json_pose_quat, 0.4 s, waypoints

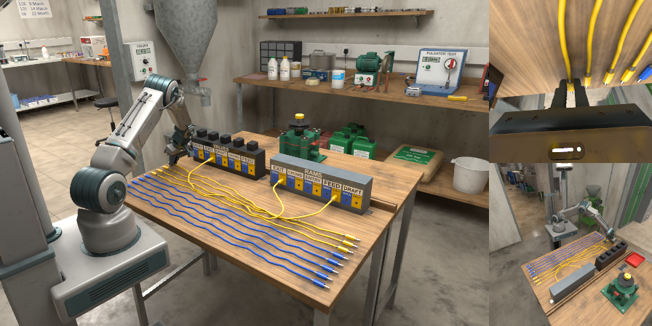R 538 449 26, -7 50 -86, -99 -12 1, 12. Base. Camera -186 -860 664, 61 68 -41, 73 -68 -4
{"arm": {"position": [0.538, 0.449, 0.026], "rotation": [0.168, -0.722, 0.641, 0.200], "gripper": 0.012}, "base": [0.000, 0.000, 0.000]}

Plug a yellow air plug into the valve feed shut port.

{"arm": {"position": [0.510, 0.359, 0.162], "rotation": [0.200, -0.587, 0.768, 0.159], "gripper": 0.000}}
